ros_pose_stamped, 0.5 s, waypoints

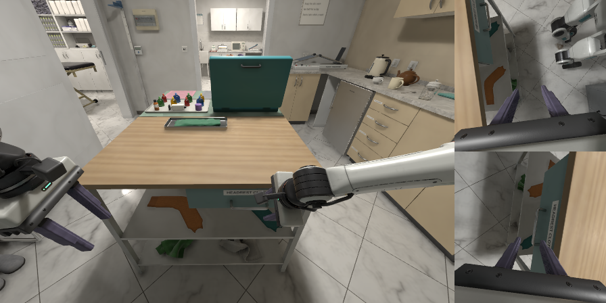R 512 -130 797, 47 13 -88, 88 0 47, 52. L 376 299 899, 10 -18 -98, -99 -1 -10, 60. Base. Head 0 34. Camera 159 0 1259, 83 0 -56, 0 -100 0
right_pose: {position: {x: 0.5122, y: -0.1303, z: 0.7965}, orientation: {x: 0.672, y: 0.697, z: 0.215, w: 0.127}}
right_gripper: {position: 0.0518}
left_pose: {position: {x: 0.3762, y: 0.2992, z: 0.8992}, orientation: {x: 0.704, y: -0.703, z: 0.098, w: 0.027}}
left_gripper: {position: 0.0598}
base: {forward: 0.0000, left: 0.0000, turn_left: 0.000}
head: {pan: -0.001, tilt: 0.595}

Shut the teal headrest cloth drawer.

right_pose: {position: {x: 0.4631, y: -0.1979, z: 0.8511}, orientation: {x: 0.687, y: 0.706, z: 0.152, w: 0.085}}
right_gripper: {position: 0.0691}
left_pose: {position: {x: 0.3762, y: 0.2992, z: 0.8992}, orientation: {x: 0.704, y: -0.703, z: 0.098, w: 0.026}}
base: {forward: -0.0001, left: 0.0000, turn_left: 0.000}
head: {pan: -0.001, tilt: 0.597}
